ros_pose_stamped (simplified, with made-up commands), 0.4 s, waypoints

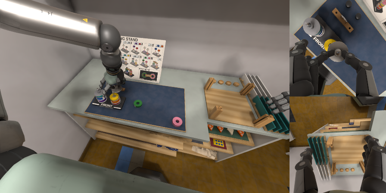R 472 -505 240, 0 0 -100, 0 100 0, 126, tips 0 -75 145, 23 74 147, 0 74 147, -23 74 147. L 526 260 163, 25 22 -94, 68 -74 1, 13, tips 0 17 144, 23 -78 145, 0 -14 146, -23 -78 145. Base. Head 12 50. Camera 130 14 595, 63 13 -77, 20 -98 0
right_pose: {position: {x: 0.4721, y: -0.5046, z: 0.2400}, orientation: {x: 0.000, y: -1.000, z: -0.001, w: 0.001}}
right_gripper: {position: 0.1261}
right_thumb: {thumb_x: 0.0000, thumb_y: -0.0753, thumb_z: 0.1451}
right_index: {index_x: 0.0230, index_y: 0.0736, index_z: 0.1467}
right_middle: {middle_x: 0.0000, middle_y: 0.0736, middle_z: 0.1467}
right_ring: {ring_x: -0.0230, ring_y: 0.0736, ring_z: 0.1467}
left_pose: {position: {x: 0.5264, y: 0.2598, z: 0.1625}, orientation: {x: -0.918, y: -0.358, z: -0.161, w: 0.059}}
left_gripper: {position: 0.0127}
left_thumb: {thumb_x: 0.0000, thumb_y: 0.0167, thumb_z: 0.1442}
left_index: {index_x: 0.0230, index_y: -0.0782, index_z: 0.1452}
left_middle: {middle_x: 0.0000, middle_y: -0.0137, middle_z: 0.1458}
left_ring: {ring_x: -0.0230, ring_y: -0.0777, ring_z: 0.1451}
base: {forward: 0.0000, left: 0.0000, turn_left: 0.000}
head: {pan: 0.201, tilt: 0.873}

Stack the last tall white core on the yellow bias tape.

right_pose: {position: {x: 0.4725, y: -0.5041, z: 0.2401}, orientation: {x: 0.000, y: -1.000, z: -0.001, w: 0.000}}
left_pose: {position: {x: 0.5157, y: 0.2838, z: 0.1616}, orientation: {x: -0.908, y: -0.381, z: -0.160, w: 0.068}}
left_gripper: {position: 0.0004}
left_thumb: {thumb_x: 0.0000, thumb_y: 0.0071, thumb_z: 0.1406}
left_index: {index_x: 0.0230, index_y: -0.0784, index_z: 0.1451}
left_middle: {middle_x: 0.0000, middle_y: 0.0005, middle_z: 0.1402}
left_ring: {ring_x: -0.0230, ring_y: -0.0778, ring_z: 0.1450}
base: {forward: 0.0000, left: -0.0001, turn_left: 0.000}
head: {pan: 0.199, tilt: 0.873}
